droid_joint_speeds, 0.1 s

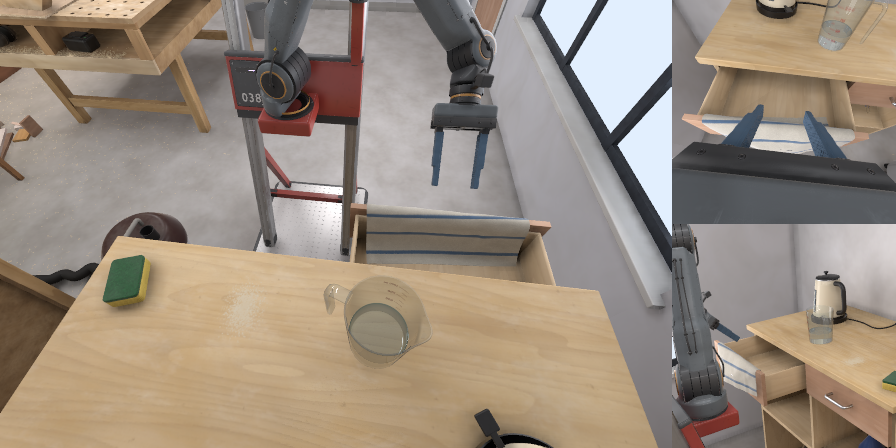R joints -77 15 120 -63 52 -57, 375 463 967, 73 1 -69, -2 -100 -4, 75. Torso joints 548. Camera 887 273 1480, -57 -10 -81, -14 99 -2

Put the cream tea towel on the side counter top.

[0.15, 0.27, 0.02, -0.07, -0.33, 0.07, 0.41, 0.000]
